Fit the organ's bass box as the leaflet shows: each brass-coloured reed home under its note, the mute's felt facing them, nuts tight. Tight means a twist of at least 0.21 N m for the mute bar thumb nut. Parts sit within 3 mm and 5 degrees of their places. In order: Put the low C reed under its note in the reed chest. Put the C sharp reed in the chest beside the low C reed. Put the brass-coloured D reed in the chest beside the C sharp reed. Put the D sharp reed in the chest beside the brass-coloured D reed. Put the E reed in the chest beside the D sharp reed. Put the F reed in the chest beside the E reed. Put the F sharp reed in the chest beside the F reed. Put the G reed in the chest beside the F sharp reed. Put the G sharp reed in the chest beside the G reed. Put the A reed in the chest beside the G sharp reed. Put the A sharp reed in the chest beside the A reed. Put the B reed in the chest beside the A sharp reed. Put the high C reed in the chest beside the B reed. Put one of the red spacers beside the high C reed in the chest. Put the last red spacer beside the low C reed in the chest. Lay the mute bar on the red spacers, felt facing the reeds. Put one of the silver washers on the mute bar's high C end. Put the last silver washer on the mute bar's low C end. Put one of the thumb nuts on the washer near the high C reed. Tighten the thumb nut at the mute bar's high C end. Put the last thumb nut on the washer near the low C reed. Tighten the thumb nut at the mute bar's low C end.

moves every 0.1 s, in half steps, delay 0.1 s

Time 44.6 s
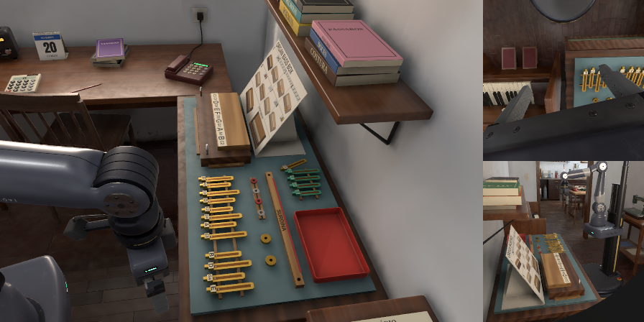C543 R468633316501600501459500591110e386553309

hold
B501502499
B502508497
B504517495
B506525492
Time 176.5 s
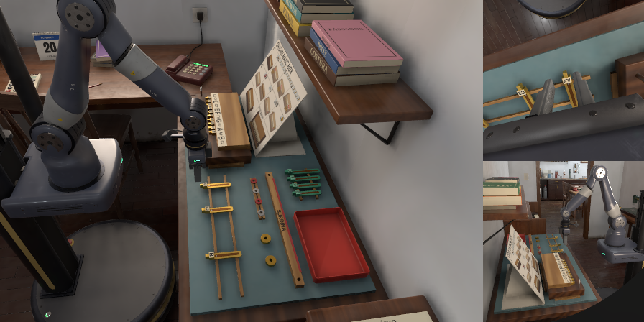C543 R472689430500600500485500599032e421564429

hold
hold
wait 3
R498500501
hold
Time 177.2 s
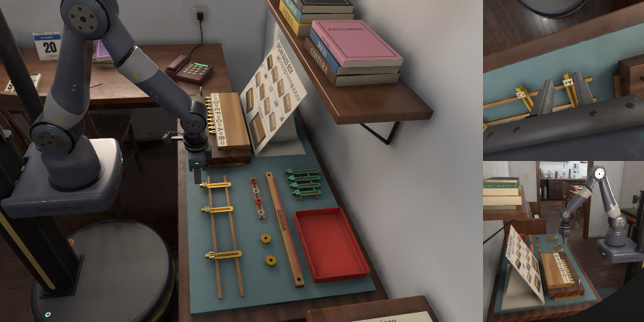C543 R472690430500600500485500599032e421564429

R500500500
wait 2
R498516501500498500485
R498532501
R500540500
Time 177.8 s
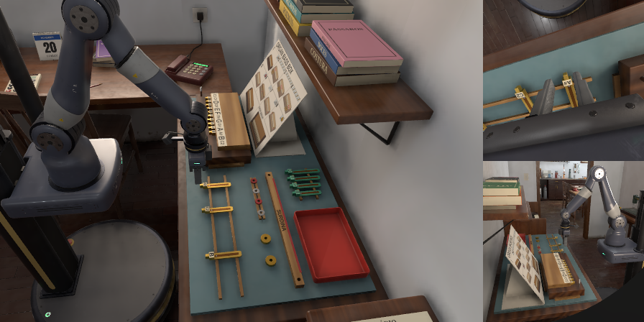C543 R472692430500600500484500599028e424566429

R500540500
R500528500
R502516499
R504508500
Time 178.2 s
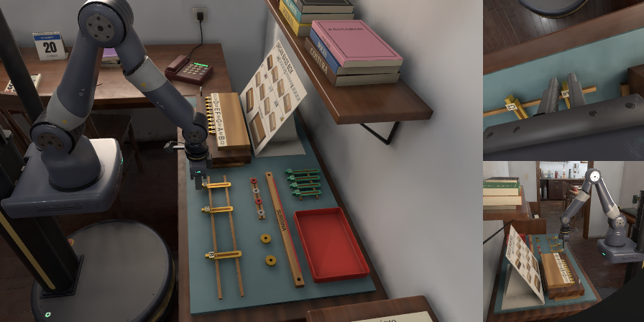C543 R473700430500600500484500599017e429569429

R504504500
hold
hold
R500498500502502499483
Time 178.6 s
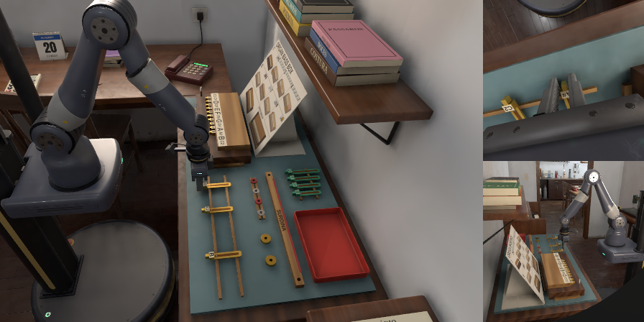C543 R474701430500600500484500599017e430570429

hold
R499498498500500500500
hold
R500500500
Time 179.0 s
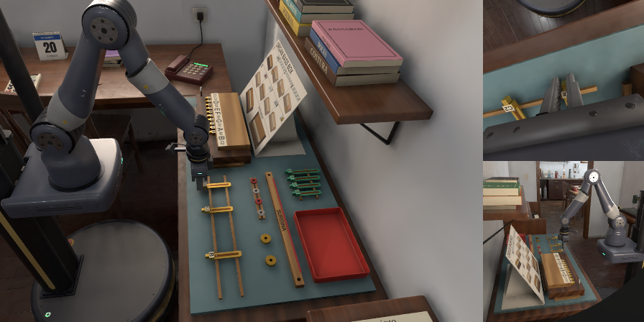C543 R474701430500600500485500599008e430570429

hold
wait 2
R498478501
R497452503
R494430511
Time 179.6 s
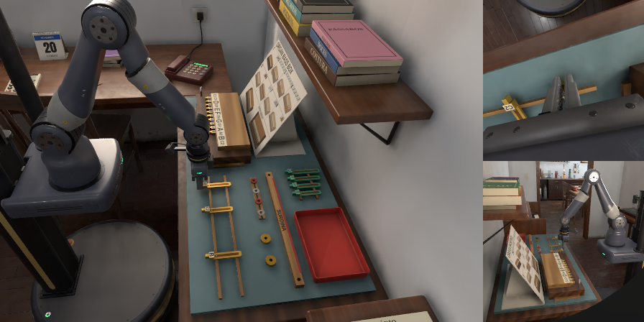C543 R474697431500600500485500599007e426567429

R491418524
R481424547
R474440570
R470466585500500500500
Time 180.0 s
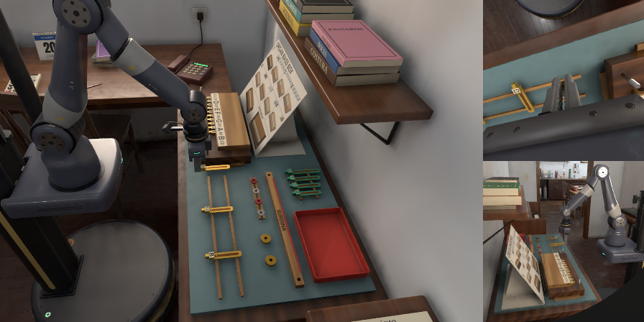C543 R471681439500600500485500599007e412560433

R467486591
R466496593
R466500593
R466504593
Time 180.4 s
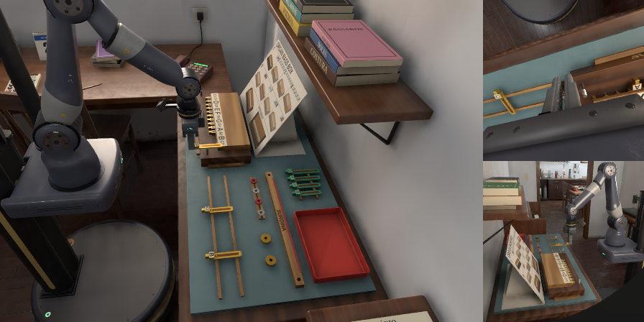C543 R463678459500600499485501599007e408559440

R468508588
R475516572
R480526554
R486540537
